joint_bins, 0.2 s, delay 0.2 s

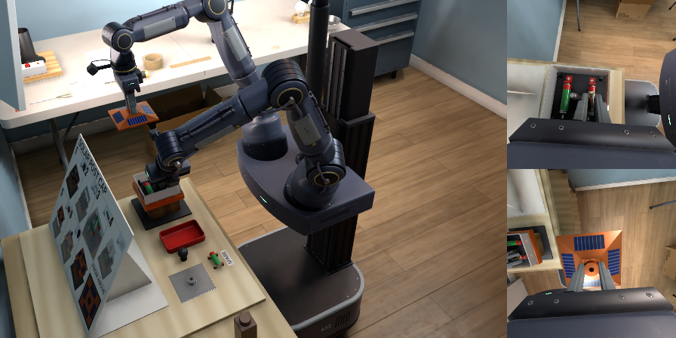R joints -8 19 4 77 -21 88 13, 477 -229 222, 0 0 -100, 0 -100 0, 26. L joints -26 31 -13 95 20 54 93, 473 17 102, 0 -50 -87, -100 0 0, 13. Torso joints 420. Base. Camera 731 1054 978, -36 -69 -62, -88 47 -1

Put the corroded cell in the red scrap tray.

128 128 128 128 128 128 128 46 125 122 127 121 125 140 135 19 128 128 128 128
